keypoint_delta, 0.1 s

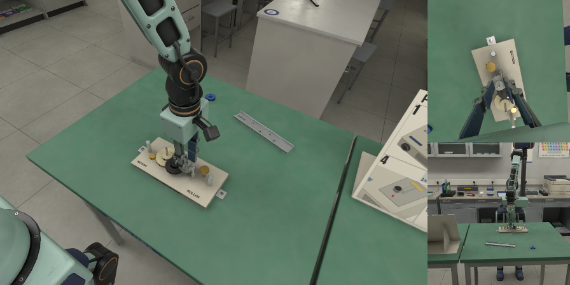R -42 503 377, 0 100 0, -52 0 -86, 32. Base. Camera 564, 4 75 66, 100 -5 0

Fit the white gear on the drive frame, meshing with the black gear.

R500496500498500496502500503
